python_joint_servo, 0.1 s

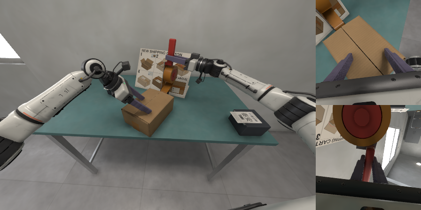R joints 72 48 -66 67 -19 27 101, 743 -220 1103, 73 68 5, -68 72 10, 22. L joints 74 19 -60 78 -94 76 -28, 558 -45 944, 10 -61 -79, -99 -17 0, 99. Torso joints 307. Base. Camera 152 -19 1285, 74 -17 -65, -22 -97 0
right.servo_j([1.257, 0.839, -1.149, 1.173, -0.329, 0.475, 1.766])
right.gripper.move(0.022)
left.servo_j([1.283, 0.326, -1.055, 1.364, -1.634, 1.318, -0.484])
left.gripper.move(0.099)
torso.move(0.307)
base.move(0.000, 0.000, 0.000)

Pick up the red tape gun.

right.servo_j([1.174, 0.835, -1.099, 1.202, -0.309, 0.457, 1.689])
right.gripper.move(0.000)
left.servo_j([1.280, 0.324, -1.063, 1.357, -1.640, 1.321, -0.483])
left.gripper.move(0.100)
